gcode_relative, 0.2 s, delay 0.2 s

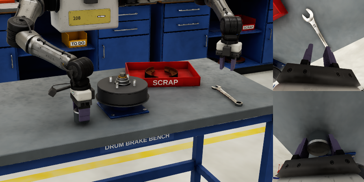R 660 -228 33, 0 0 -100, -100 0 0, 57. L 636 419 131, 1 0 -100, 75 66 1, 34. Base. Camera 2049 -641 682, -85 39 -36, 41 91 1

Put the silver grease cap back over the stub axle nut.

T1 G91 G1 X-8.2 Y24.0 Z43.3 A0.0 B0.0 C0.0 S47.4
